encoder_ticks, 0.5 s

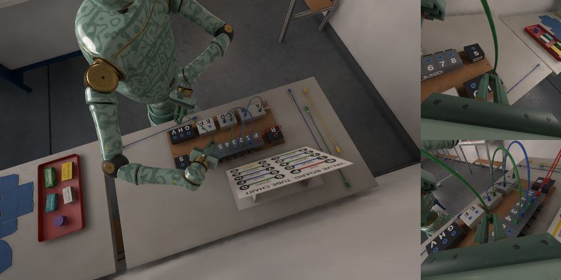R joints 54 57 -53 84 -78 86 -107, 489 -239 969, -2 86 -51, 100 2 -1, 12. L joints 69 8 -91 115 -148 55 7, 291 -193 970, 1 -79 -61, -100 -1 1, 12. Torso joints 341. Base. Camera 642 -466 1801, -19 27 -94, 91 40 -7
2660,2694,1446,3000,1157,3026,828,12,2835,2139,1017,3352,363,2674,2131,12,341,0,0,2048

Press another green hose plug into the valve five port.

2621,2661,1431,2941,1155,3005,765,0,2770,2149,985,3303,332,2611,2108,0,341,0,0,2048
